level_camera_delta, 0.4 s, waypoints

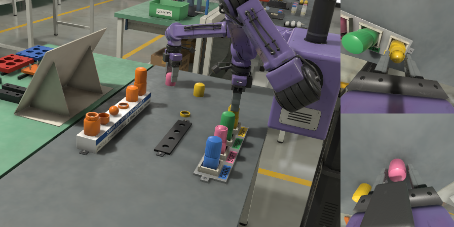R 62 645 1775, 0 100 0, -40 0 92, 58. L 287 577 1347, 0 100 0, 15 0 99, 42. Base. Camera 682, 4 42 90, 100 -9 0

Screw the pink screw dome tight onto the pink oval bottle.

R502495495500500500480 L499491499500500500508 B500500499
